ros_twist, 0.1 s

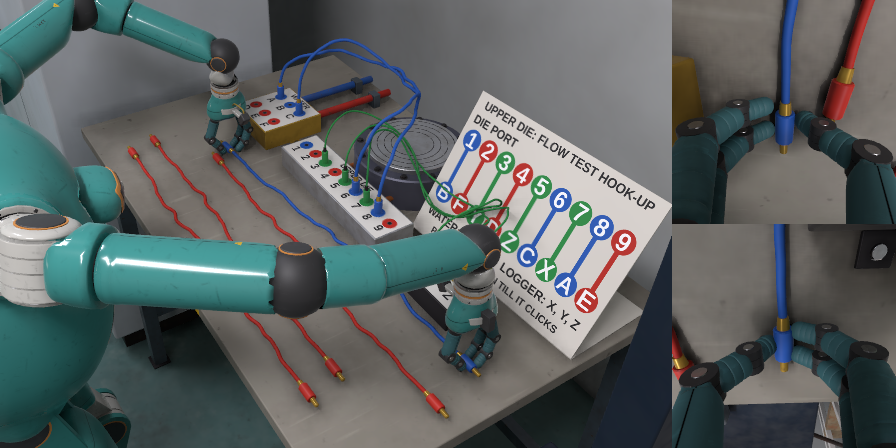R 584 -467 876, 1 -8 -100, 100 3 1, 10, tips 0 -14 144, 12 14 145, -12 13 146. L 522 309 877, 0 7 -100, -100 -8 -1, 17, tips 0 18 145, 12 -17 146, -12 -15 147. Base. Camera -18 -1030 1830, 40 65 -64, 85 -53 0

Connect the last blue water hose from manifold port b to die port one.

right_twist: {linear: {x: 0.000, y: 0.000, z: 0.000}, angular: {x: 0.00, y: 0.00, z: 0.00}}
right_gripper: {position: 0.000}
right_thumb: {thumb_x: 0.000, thumb_y: 0.000, thumb_z: 0.000}
right_index: {index_x: 0.000, index_y: 0.000, index_z: 0.000}
right_middle: {middle_x: 0.000, middle_y: 0.000, middle_z: 0.000}
left_twist: {linear: {x: 0.000, y: 0.000, z: 0.000}, angular: {x: 0.00, y: 0.00, z: 0.00}}
left_gripper: {position: 0.001}
left_thumb: {thumb_x: 0.000, thumb_y: 0.000, thumb_z: 0.000}
left_index: {index_x: 0.000, index_y: 0.000, index_z: 0.000}
left_middle: {middle_x: 0.000, middle_y: 0.019, middle_z: 0.003}
cmd_vel: {linear: {x: 0.000, y: 0.000}, angular: {z: 0.00}}
